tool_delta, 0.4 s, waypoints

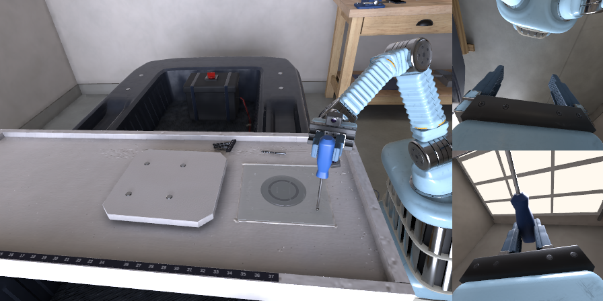R 173 347 458, -41 -19 -89, 91 -1 -41, 28. L 798 337 517, 0 100 0, 99 0 -13, 94. Camera 1298, -4 59 81, 100 7 0

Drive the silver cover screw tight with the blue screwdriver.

R501502501460501506472 L500500500
